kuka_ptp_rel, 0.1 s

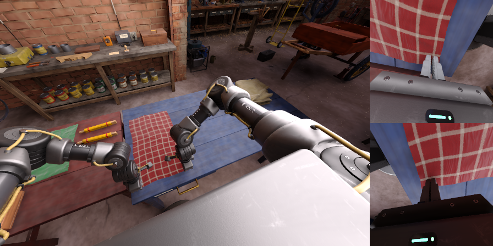R joints 77 11 -125 112 -59 -27 97, 360 -119 802, 3 0 -100, 100 1 3, 1. L joints 77 14 -124 113 -61 -27 96, 357 134 802, 2 1 -100, -100 0 -2, 6. Torso joints 816. Base. Camera 122 -28 1505, 58 -23 -78, -37 -93 0

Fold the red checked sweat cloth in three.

R: PTP_REL {A1 0.31, A2 0.17, A3 0.17, A4 -0.09, A5 -0.03, A6 0.43, A7 -0.26}
R: GRIP(26.0)
L: PTP_REL {A1 0.40, A2 -0.07, A3 0.32, A4 -0.81, A5 -0.19, A6 1.63, A7 -0.56}
L: GRIP(26.0)
